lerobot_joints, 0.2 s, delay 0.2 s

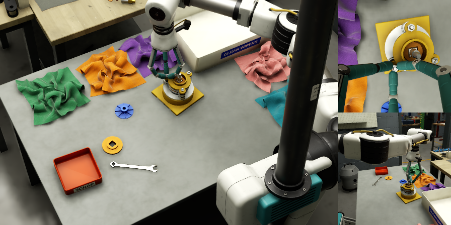R joints 93 22 -84 64 -100 94 64, 672 -77 88, -7 -7 -99, -92 38 4, 7, tips 0 -9 199, 8 6 199, -10 3 199. Torso joints 195. Base. Camera -283 482 1468, 49 -30 -82, -45 -89 6
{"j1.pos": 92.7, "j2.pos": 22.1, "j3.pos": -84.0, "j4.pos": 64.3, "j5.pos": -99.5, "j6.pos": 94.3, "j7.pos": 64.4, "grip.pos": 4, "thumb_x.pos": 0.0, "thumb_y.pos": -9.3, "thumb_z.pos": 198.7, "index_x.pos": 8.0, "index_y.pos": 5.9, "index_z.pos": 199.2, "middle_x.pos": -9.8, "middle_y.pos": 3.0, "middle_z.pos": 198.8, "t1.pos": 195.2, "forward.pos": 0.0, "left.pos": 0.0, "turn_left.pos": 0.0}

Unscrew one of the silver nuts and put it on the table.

{"j1.pos": 93.6, "j2.pos": 22.3, "j3.pos": -85.9, "j4.pos": 64.4, "j5.pos": -98.1, "j6.pos": 93.1, "j7.pos": 4.3, "grip.pos": 0, "thumb_x.pos": 0.0, "thumb_y.pos": -4.0, "thumb_z.pos": 197.2, "index_x.pos": 2.0, "index_y.pos": -0.6, "index_z.pos": 196.3, "middle_x.pos": 1.1, "middle_y.pos": 3.1, "middle_z.pos": 195.8, "t1.pos": 195.2, "forward.pos": 0.0, "left.pos": 0.1, "turn_left.pos": 0.0}
